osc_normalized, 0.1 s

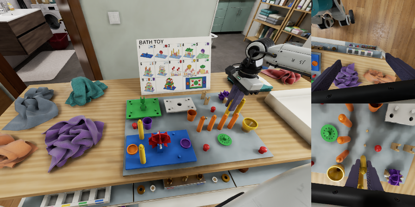R 416 -524 84, 0 0 -100, 96 -29 0, 18. L 330 329 355, 0 0 -100, 0 100 0, 128. Base. Head -24 43. Camera 146 -34 518, 67 -30 -68, -41 -91 0

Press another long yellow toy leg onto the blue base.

[0.000, 0.000, 0.000, 0.000, 0.000, 0.000, 0.99, 0.000, 0.000, 0.000, 0.000, 0.000, 0.000, -1.00, 0.000, 0.000, 0.000, 0.000, 0.000]
